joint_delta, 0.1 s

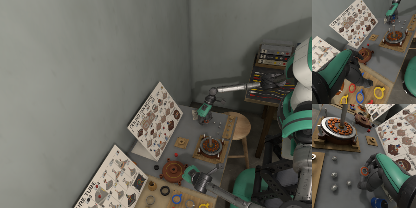R joints 27 28 -32 68 72 -61 -53, 481 -168 17, -14 8 -99, 52 85 -1, 17, tips 17 24 106, 17 68 108, 6 44 70, -10 40 62, -21 40 56. L joints 64 88 -86 110 108 -36 -26, 399 321 187, -11 -14 -98, -82 58 1, 55, tips 15 1 124, 15 -94 125, 6 -43 74, -10 -40 66, -22 -39 59. Torso joints 357. Base. Camera 238 836 1235, 37 -62 -70, -91 -39 -13

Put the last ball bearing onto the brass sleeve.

R477509487610446504632485t499503499i501494498m500500497r500500498l500500498 L500500500499501500499500t500500500i500500500m500499499r500499499l500500500 B500500500
